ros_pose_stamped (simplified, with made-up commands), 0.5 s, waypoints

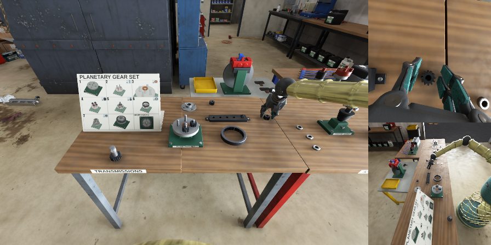R 979 -309 884, 38 -2 -93, -5 -100 0, 48. Base. Camera 134 16 1448, 75 16 -64, 20 -98 0
pose: {position: {x: 0.9786, y: -0.3088, z: 0.8843}, orientation: {x: 0.981, y: -0.025, z: 0.193, w: 0.004}}
gripper: {position: 0.0483}
base: {forward: 0.0000, left: 0.0000, turn_left: 0.000}

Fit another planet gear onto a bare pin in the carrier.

pose: {position: {x: 0.9786, y: -0.3091, z: 0.8844}, orientation: {x: 0.981, y: -0.020, z: 0.194, w: 0.003}}
gripper: {position: 0.0225}
base: {forward: -0.0001, left: 0.0000, turn_left: 0.000}
